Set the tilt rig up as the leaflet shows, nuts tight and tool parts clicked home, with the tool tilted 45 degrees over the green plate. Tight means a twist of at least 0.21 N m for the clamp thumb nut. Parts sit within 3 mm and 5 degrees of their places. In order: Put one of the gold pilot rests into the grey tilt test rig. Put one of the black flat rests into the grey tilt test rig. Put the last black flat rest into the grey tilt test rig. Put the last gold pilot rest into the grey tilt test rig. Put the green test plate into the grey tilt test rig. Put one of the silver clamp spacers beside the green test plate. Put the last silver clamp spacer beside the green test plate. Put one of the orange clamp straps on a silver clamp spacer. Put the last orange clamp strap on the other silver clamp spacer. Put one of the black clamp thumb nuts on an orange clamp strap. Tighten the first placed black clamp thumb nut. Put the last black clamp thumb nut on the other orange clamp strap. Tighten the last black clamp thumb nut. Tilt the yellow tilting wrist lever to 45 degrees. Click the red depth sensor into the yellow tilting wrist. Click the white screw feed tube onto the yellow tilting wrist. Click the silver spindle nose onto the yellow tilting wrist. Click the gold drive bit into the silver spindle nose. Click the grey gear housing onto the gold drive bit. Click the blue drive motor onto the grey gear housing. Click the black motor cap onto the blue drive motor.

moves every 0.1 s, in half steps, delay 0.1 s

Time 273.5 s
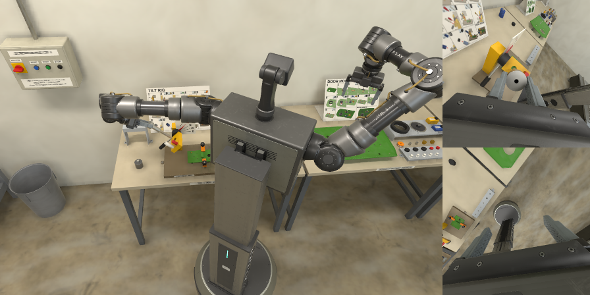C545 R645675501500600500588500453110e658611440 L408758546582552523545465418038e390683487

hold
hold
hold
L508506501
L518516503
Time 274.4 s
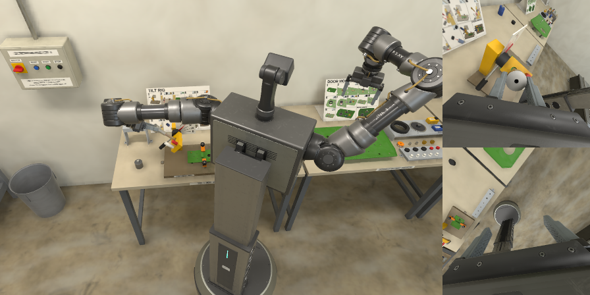C545 R645675501500600500588500453110e658611440 L416766547583552523545464418038e390691485

L542540504
L535534505
L528526503
L520518502
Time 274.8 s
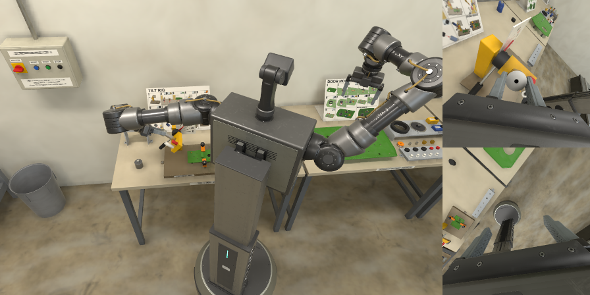C545 R645675501500600500588500453110e658611440 L424774548582552523545464418038e391698483

L511508501
L504504499
hold
hold
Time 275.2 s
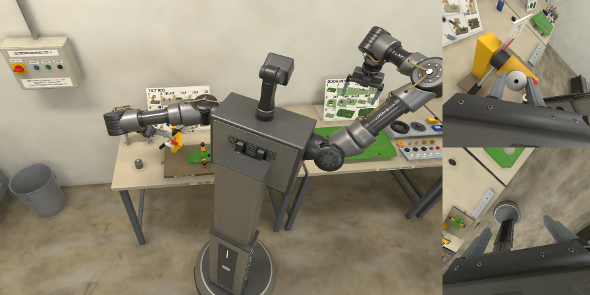C545 R645675501500600500588500453110e658611440 L425775548582552523545464418038e392699483

hold
L503500500
L506504501
L507508499
L507508499
L508506501
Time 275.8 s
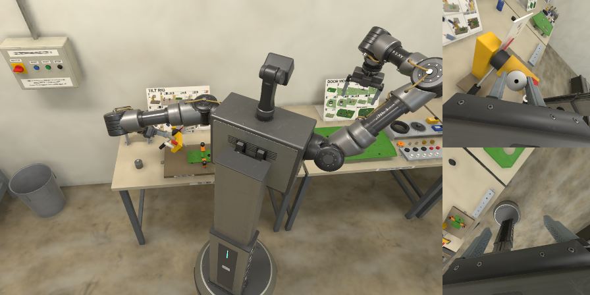C545 R645675501500600500588500453110e658611440 L426776548582552523545464418038e392700483

L508506501e503516497
L508508501e503516500
L508506501
L508506501
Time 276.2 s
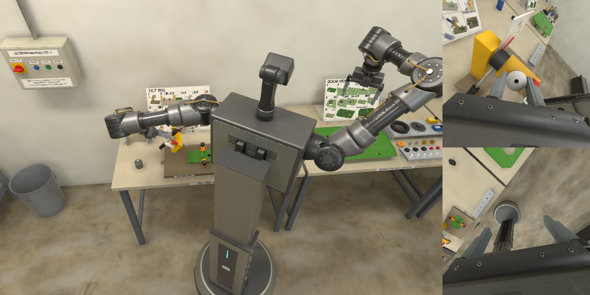C545 R645675501500600500588500453110e658610440 L428778549582552523545464418038e392703483

L507506499
L507506499
L508508501
L508508501
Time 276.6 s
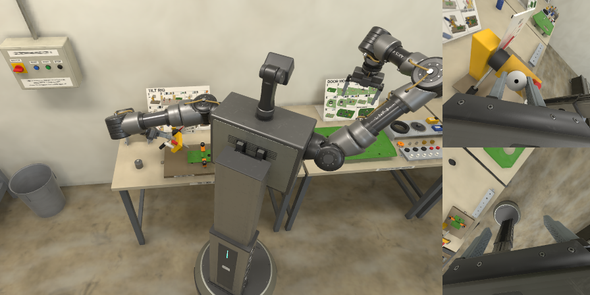C545 R645675501500600500588500453110e658611440 L430780549582552523545464418038e393705483

L508506501
L507506499
L507506499
L508506501
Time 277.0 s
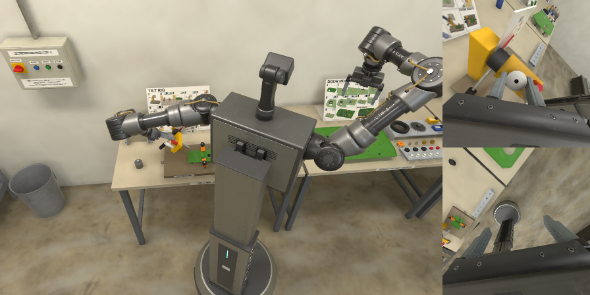C545 R645675501500600500588500453110e658611440 L431781549582552523545464418038e393706483

L508506501
L508506501
L507508499
L507508499
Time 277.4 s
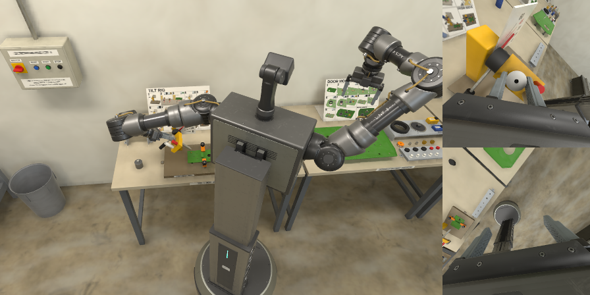C545 R645675501500600500588500453110e658610440 L433783549582552523545464418038e393708483

L508506501
L508506501
L508506501
L507506502
